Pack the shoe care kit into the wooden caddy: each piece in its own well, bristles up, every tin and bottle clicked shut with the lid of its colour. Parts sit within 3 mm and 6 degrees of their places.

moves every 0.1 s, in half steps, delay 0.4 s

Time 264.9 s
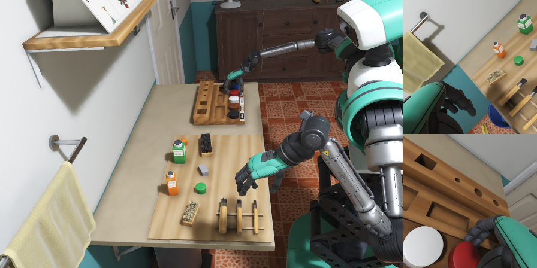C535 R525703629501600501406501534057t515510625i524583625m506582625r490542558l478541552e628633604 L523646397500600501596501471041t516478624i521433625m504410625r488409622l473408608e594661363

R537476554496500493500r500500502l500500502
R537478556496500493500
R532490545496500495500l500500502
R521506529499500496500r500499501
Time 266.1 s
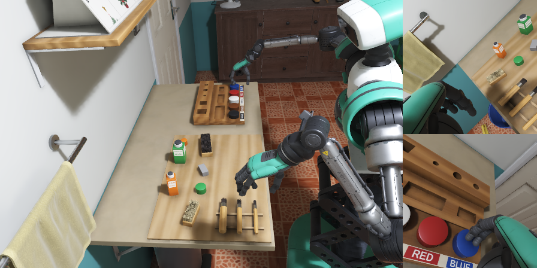C535 R535697643507600498406508534060t515509625i524584625m506584625r490540566l479539560e631631605 L523646397500600501596501471041t516478624i521433625m504410625r488409622l473408608e594661363

R500520500
R502530499m501502500
R502538499m501502501
R504544499498500494500i500502500m501503501
R504548499i500503501
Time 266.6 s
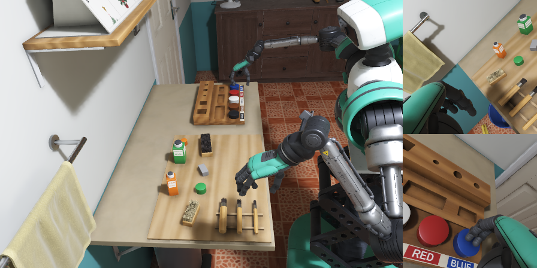C535 R535698643506600498406507534059t515509625i523583625m506583625r490540566l479539560e631632605 L523646397499600501596501471041t516478624i521433625m504410625r488409622l473408608e594661363

R506550498i500504501m501505502
R506550498i500505501m501506502
Ri501506502m501507503
Rm501508503
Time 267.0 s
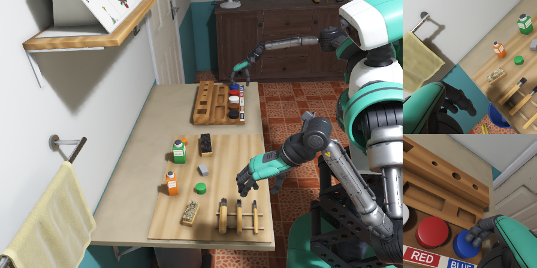C535 R534699643503600499406503535057t515509625i524582624m506581624r490540566l479539560e631632604 L523646396499600501596501471041t516478624i521433625m504410625r488409622l473408608e594661363

Ri501507502m502509503
R503528497497500488500i500508501 Lt499511500i500484501m500508500r500508500l500507501
R500488494498500494500m501510502 Lt499516500i500479501m500502500r500502500l500501501
R489460478500500500500i500507500 Lt499520500i500476500m500495500r500495500l500495498
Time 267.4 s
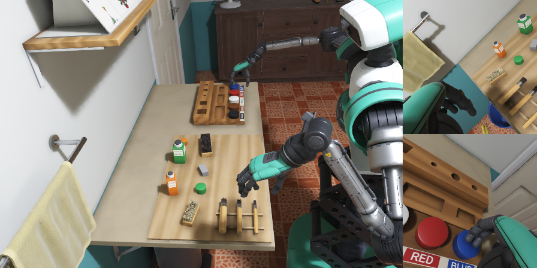C535 R534699643501600500406501535056t515509625i524581625m506581624r490540566l479539560e632632604 L524647396499600501596501471041t516478624i521433625m504410625r488409622l473408608e594661363

R481446456i500500499m500503500 Lt500520500i500480500m500486500r500487500l500490497
R482448430i500496499m499496499 Lt500519499i500485500m500483500r500487500l500488495
R478454417m499494499 Lt500514498i500490499m500487500r500487500l499490495
R474462414 Li500494498
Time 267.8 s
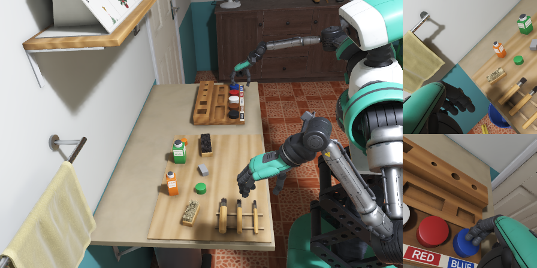C535 R534697642501600500407501535064t515509625i524588626m507589627r490540566l479539560e634631605 L523646397500600501596501471059t515489625i521417626m504414625r488413622l473412609e594661363

R473466414i500499500
R473464414e485492500
R474464414
R475464416
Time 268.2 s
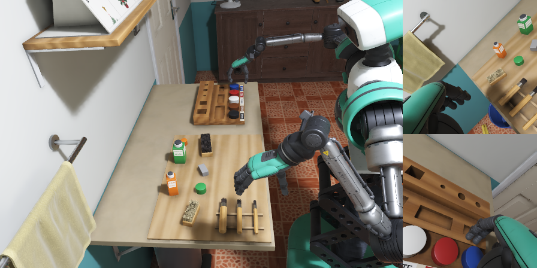C535 R530687627501600500407501536061t515509625i524585625m506586626r490540566l479539560e635629605 L523646397499600501596501471096t515511623i521399626m504395626r488396622l472398604e594661363

R478468419
R480472433
R483478451
R488486468 Ll500498499
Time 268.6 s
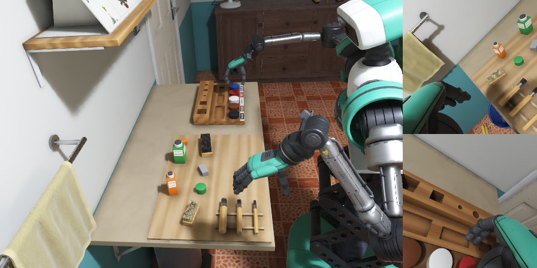C535 R524679609501600500407501536060t515509625i524585625m506585626r490540566l479539560e631628605 L523646397500600501596501471096t515512623i521399626m504394626r488393622l472398603e594661363

hold
hold
hold
hold
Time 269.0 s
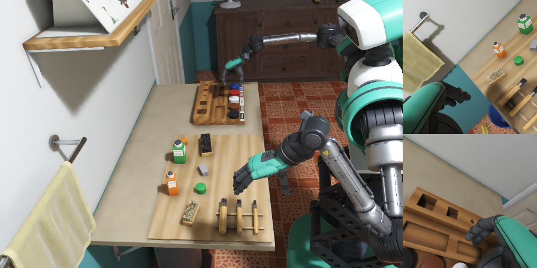C535 R520673596501600500407501536060t515509625i524585625m506585626r490540566l479539560e627628604 L523646397500600501596501471096t515512623i521399626m504394626r488393622l472397603e594661363

B501499503
B503497513
B505495528
B507493542
B510491554
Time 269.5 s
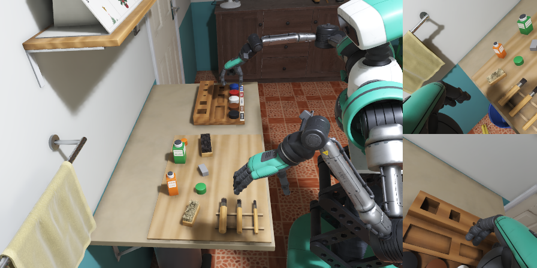C535 R520673596501600500407501536060t515509625i524585625m506585626r490540566l479539560e626628605 L523646397500600501596501471096t515512623i521399626m504394626r488393622l472396602e595661363

B512489563
B513488570
R500500500 B514488574
B514488574
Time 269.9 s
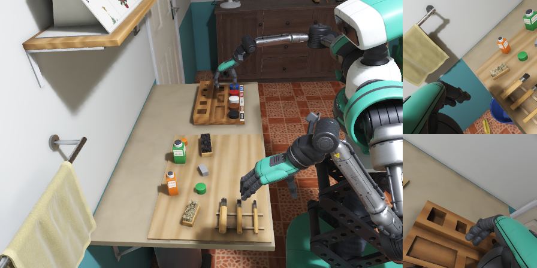C535 R504673585501600500403501524060t515509625i524585625m506585626r490540566l479539560e609628607 L531646388499600501598501482096t515512623i521399626m504394626r488393622l472396602e606661364

B513488571
B512489565
B510491556
B508493544
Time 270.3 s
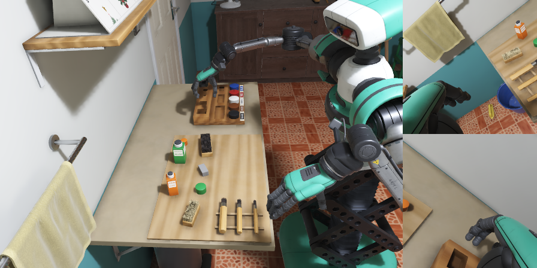C535 R482673566501600500400501506060t515509625i524585625m506585626r490540566l479539560e577628605 L544646377499600501600501501096t515512623i521399626m504394626r488393622l472396602e625661367

B505494530
B503497515
hold
hold
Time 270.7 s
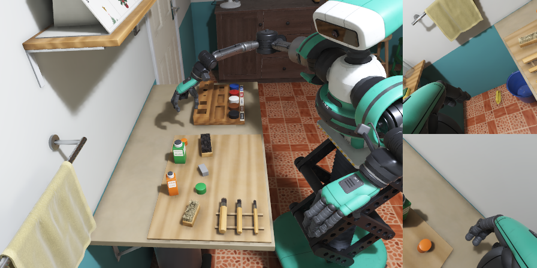C535 R465673543501600500401501488060t515509625i524585625m506585626r490540566l479539560e553628599 L560646368499600501598501519096t515512623i521399626m504394626r488393622l472396602e640661372

hold
hold
hold
hold
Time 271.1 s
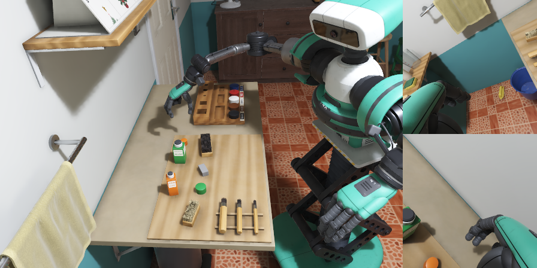C535 R462673537501600501401501484060t515509625i524585625m506585626r490540566l479539560e549628598 L564646367499600501597501523096t515512623i521399626m504394626r488393622l472396602e642661374

hold
hold
R503490489500502500500t500501500i500498500m500498500
R507482473500504500500t500504500i500495500m500495500
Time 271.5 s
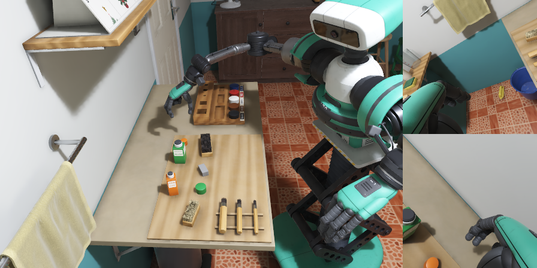C535 R462673537501600500401501484060t515509625i524585625m506585626r490540566l479539560e549628598 L563646367499600501597501523096t515512623i521399626m504394626r488393622l472396602e642661373

R513492444500508500500i500496500
R518508420500510500500t500502499i500499500m500499499
R522518404500512500500t500507499i500496500m500496499r500501498l500501498
R521520400500514500500t500501500i500499500m500499500r500501500l500501500
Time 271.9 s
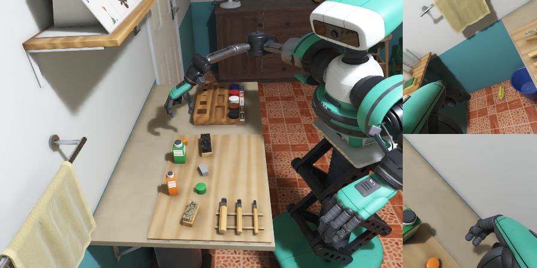C535 R462671535501600500401501486057t515510625i524583625m506583626r490540566l479539560e548628597 L564646367499600501597501523096t515512623i521399626m504394626r488393622l472396602e642661373

R522524400500514500500e448516438
R523528401502514501500m500501500r500500501l500500501e449516432
R523530401502514501500i500501500m500501500e451516427
R523536401500514500500t500499500
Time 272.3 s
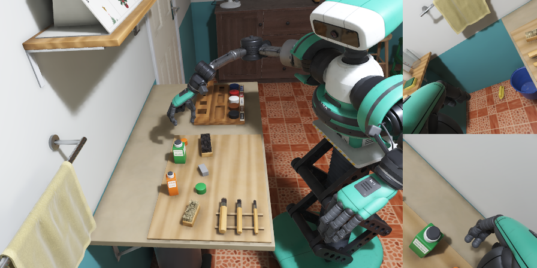C535 R466674516501600500400501494048t516516624i524579625m506579625r490541565l479540559e539632588 L563646367499600501597501523096t515512623i521399626m504394626r488393622l472396602e642661373

R522540404500514500500
R521546408500514500500
R521548410500512500500
R521550410500512500500
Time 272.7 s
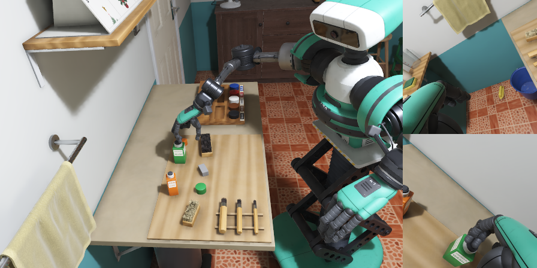C535 R472682492500600501400500506051t515514625i524580625m506580625r490541566l479540560e529636573 L563646367499600500597501523096t515512623i521399626m504394626r488393622l472396602e642661373

R521548415501512502500e488522412
R519544422501512502500
R515536437501510502500
R512528455500506500500
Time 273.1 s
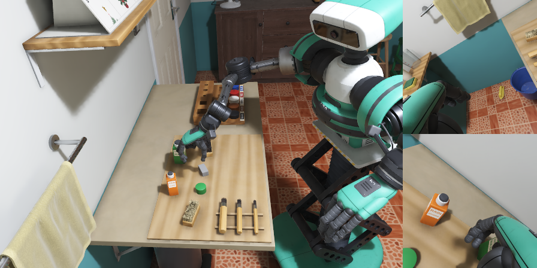C535 R476691475501600501401500515052t515513625i524580625m506580625r490541566l479540560e524643554 L563646367499600500597501523096t515512623i521398626m504394626r488393622l472396602e642661373

R506514477
R502504493
hold
hold
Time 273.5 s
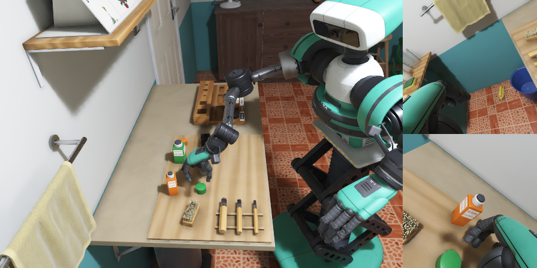C535 R479699461500600502402499522052t515513625i524580625m506580625r490541566l479540560e523646539 L564646367499600501597501523096t515512623i521398626m504394626r488393622l472396602e642661373

hold
hold
hold
hold
hold
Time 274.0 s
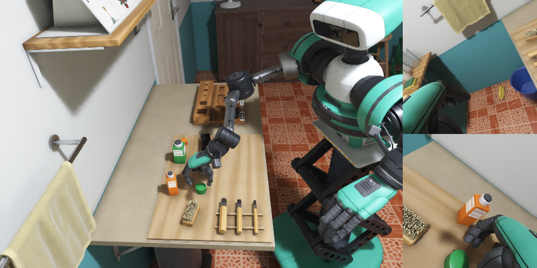C535 R479699460500600502402499522052t515513625i524580625m506580625r490541566l479540560e523647538 L563646367499600501597501523096t515512623i521398625m504394626r488393622l472396602e642661373

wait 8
Li500496499
hold
hold
hold
hold
hold
hold
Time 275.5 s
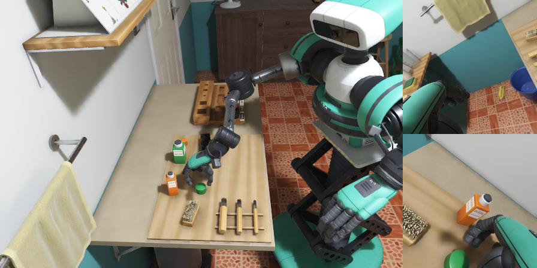C535 R479699460500600502402499522052t515513625i524580625m506580625r490541566l479540560e523647538 L564646367499600501597501523096t515512623i521394624m504394626r488393622l472396602e642661373

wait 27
R500510500
R499522498498500501500
R501528498
R501524498
R500514500
hold
hold
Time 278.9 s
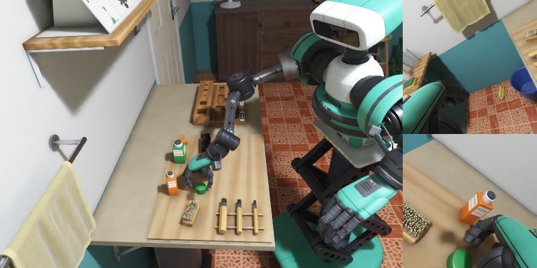C535 R479703460500600501402500522052t515513625i524580625m506580625r490541566l479540560e524648538 L563646367499600501597501523096t515512623i521394624m504394626r488393622l472396602e642661373

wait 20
Rt500504500i500496500m500496500
Rt500505500i500495500m500495500
Rt500505500i500495500m500495500
Rt500505500i500495500m500495500
Rt500504500i500495500m500495500
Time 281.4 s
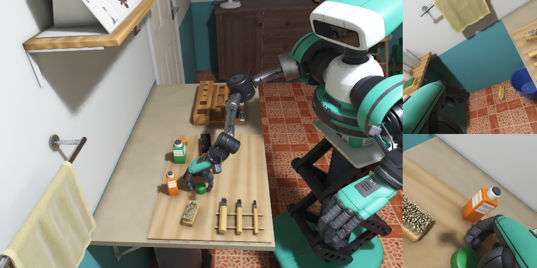C535 R479705460500600501402499522051t515513625i524580625m506580625r490541566l479540560e524649538 L564646367499600501597501523096t515512623i521394624m504394626r488393622l472396602e642661373

Rt500504500i500495500m500495500
Rt500504500i500495500m500495500
Rt499500500i500495500m500495500
Rt500507499i500497500m500497499
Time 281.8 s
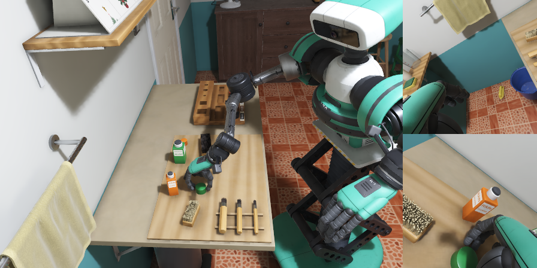C535 R479705460500600501402499522039t515519625i524573625m506574625r490541566l479540560e524649538 L564646367499600501597501523096t515512623i521394624m504394626r488393622l472396602e642661373

Rt501518496i499494498m500494497r500500497l500500498
Rt503528492i498490497m500490496
Rt503528491i498488496m500488495l501500497
R501494502t503527491i498486496m500486495r500500497
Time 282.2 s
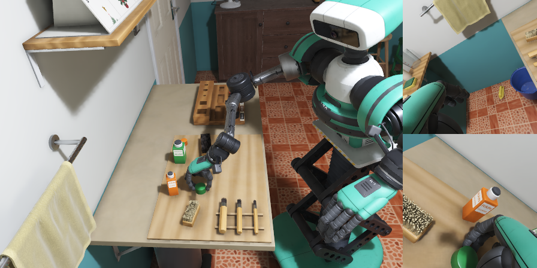C535 R479705460500600501402499522034t515520625i524569626m506569626r490541566l479540560e524649538 L564646367499600501597501523096t515512623i521394624m504394626r488393622l472396602e642661373

R498478507i498485496l501501498
R491460519t502526492r500500497l500500498e492478521
R481448541500498500500r500500497l500500498e492470542
R473440558500494500500e494468558
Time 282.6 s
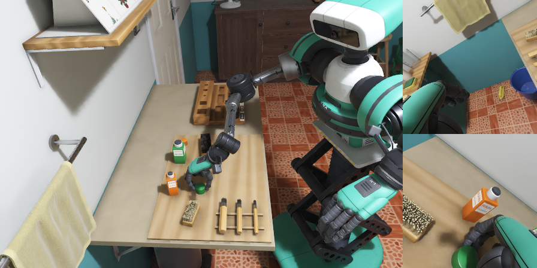C535 R479705460500600501402499522031t516524624i524570625m506570625r490540563l479540557e524649538 L563646367499600501597501523096t515512623i521394624m504394626r488393622l472396602e642661373

R468434568500494500500r500501497l500501498
R467436572500494500500
R466440575500494500500
R463446580500492500500r499501498l500501498
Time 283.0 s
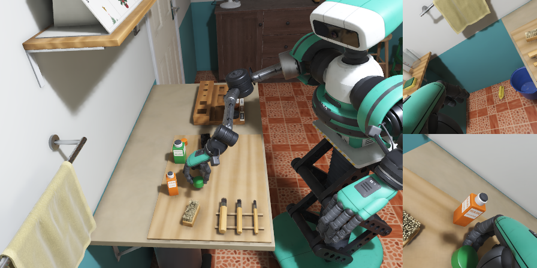C535 R476696466499600501402499521031t516523624i524569625m507569625r491540560l479540555e523644546 L563646367499600501597501523096t515512623i521394624m504394626r488393622l472396602e642661374

R462456584500492500500e516474568
R461464587500494500500e519476565
R462472584500494500500e521482558
R466482575502494499500e520488548
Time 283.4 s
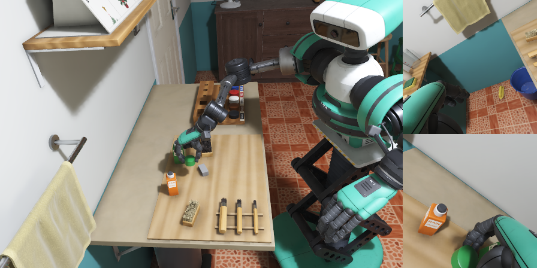C535 R468682484499600500401499515031t516523624i524569625m507569625r490541557l479541552e524638561 L564646367499600501597501523096t515512623i521394624m504394626r488393622l472396602e642661374

R477500550e515494531
R487512527500498500500
R495510512
R499504502
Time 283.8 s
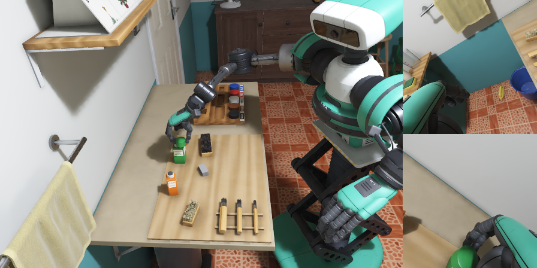C535 R461676499499600500401499511031t516523624i524569625m507569625r490542556l478542551e529634573 L564646367499600501597501523096t515512623i521394624m504394626r488393622l472396602e642661373

hold
hold
hold
hold
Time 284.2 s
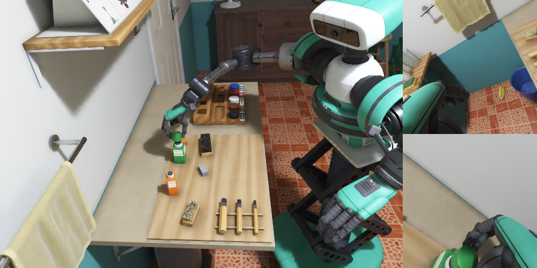C535 R458678505500600501400500509031t516523624i524569625m507569625r490542556l478542551e530634575 L564646367499600501597501523096t515512623i521394624m504394626r488393622l472396602e642661374

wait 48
R502508499
R502518499498498501500
R502522499
R501520502
R501520502
R500520500
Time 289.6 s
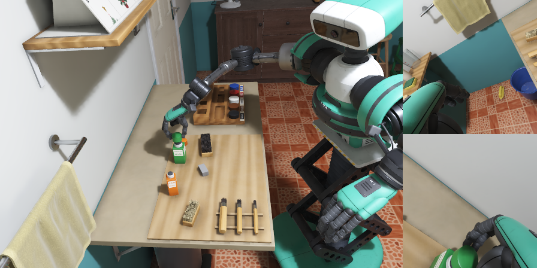C535 R459681505500600500400500508031t516523624i524569625m507569625r490542556l478542551e530635575 L564646367499600501597501523096t515512623i521394624m504394626r488393622l472396602e642661374

R500518500
R500516500
R500518500
R500526500
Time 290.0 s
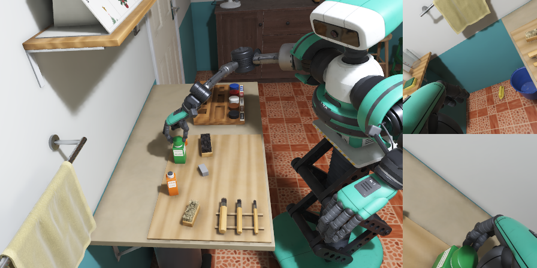C535 R459684505500600500400500508031t516523624i524569625m507569625r490542556l478542551e531637576 L564646367499600501597501523096t515512623i521394624m504394626r488393622l472396602e642661374

hold
hold
hold
hold
